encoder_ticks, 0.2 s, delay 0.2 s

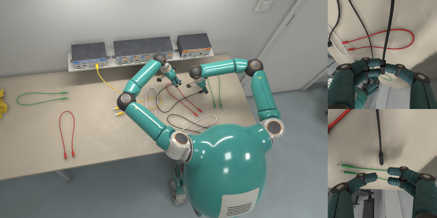R joints 130 34 -93 92 95 -100 71, 495 -55 64, 9 -44 -89, 98 21 0, 19, tips 0 -19 130, 12 18 130, -12 18 130. L joints 102 66 -62 92 116 -78 -117, 530 111 93, -15 -50 -85, 94 20 -28, 5, tips 0 12 130, 12 -9 131, -12 -10 130. Torso joints 355. Base. Camera -224 472 1347, 42 -18 -89, -20 -97 10
3525,2435,984,3100,3125,912,2861,19,0,-19,130,12,18,130,-12,18,130,3206,2799,1342,3096,3373,1163,721,5,0,12,130,12,-9,131,-12,-10,130,355,0,0,2048

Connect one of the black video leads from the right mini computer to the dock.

3486,2411,968,3095,3090,940,2877,20,0,-18,129,12,18,130,-12,18,131,3206,2798,1342,3096,3373,1163,722,0,0,-9,112,12,9,117,-12,7,120,355,0,0,2048
